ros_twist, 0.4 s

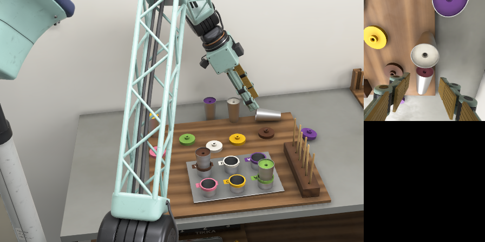R 867 -101 103, 8 -46 -88, 99 16 0, 64. Base. Camera -603 -329 1047, 78 26 -57, 27 -96 -7

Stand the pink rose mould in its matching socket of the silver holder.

twist: {linear: {x: 0.000, y: -0.019, z: -0.031}, angular: {x: 0.00, y: 0.00, z: 0.00}}
gripper: {position: 0.064}
cmd_vel: {linear: {x: 0.000, y: 0.000}, angular: {z: 0.000}}
